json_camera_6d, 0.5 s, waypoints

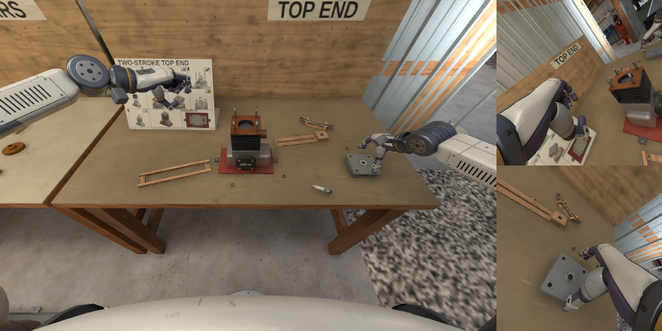R 451 -30 675, 0 62 79, 3 -79 62, 96, tips 15 -12 123, 23 106 124, 6 106 125, -10 41 66, -21 39 60. L -200 -206 557, 39 31 87, -67 74 3, 20, tips 17 -22 106, 17 -71 108, 6 -43 74, -10 -40 66, -21 -39 59. Base. Head 0 50. Camera 566, 0 -64 -77
{"right": {"position": [0.451, -0.030, 0.675], "rotation": [-1.000, -0.021, 0.022, 0.030, -0.787, 0.616], "gripper": 0.096, "thumb": [0.015, -0.012, 0.123], "index": [0.023, 0.106, 0.124], "middle": [0.006, 0.106, 0.125], "ring": [-0.010, 0.041, 0.066], "little": [-0.021, 0.039, 0.060]}, "left": {"position": [-0.200, -0.206, 0.557], "rotation": [0.638, 0.592, -0.492, -0.667, 0.744, 0.032], "gripper": 0.020, "thumb": [0.017, -0.022, 0.106], "index": [0.017, -0.071, 0.108], "middle": [0.006, -0.043, 0.074], "ring": [-0.010, -0.040, 0.066], "little": [-0.021, -0.039, 0.059]}, "base": [0.000, 0.000, 0.000], "head": [-0.001, 0.879]}

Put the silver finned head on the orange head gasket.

{"right": {"position": [0.450, -0.006, 0.705], "rotation": [-1.000, -0.020, 0.022, 0.030, -0.787, 0.616], "gripper": 0.096, "thumb": [0.015, -0.012, 0.122], "index": [0.024, 0.105, 0.124], "middle": [0.006, 0.106, 0.125], "ring": [-0.010, 0.041, 0.066], "little": [-0.021, 0.039, 0.060]}, "left": {"position": [-0.199, -0.206, 0.558], "rotation": [0.638, 0.592, -0.492, -0.667, 0.744, 0.031], "gripper": 0.020, "thumb": [0.017, -0.022, 0.107], "index": [0.016, -0.072, 0.107], "middle": [0.006, -0.043, 0.074], "ring": [-0.010, -0.040, 0.066], "little": [-0.021, -0.039, 0.059]}, "base": [0.000, 0.000, 0.000], "head": [-0.002, 0.879]}
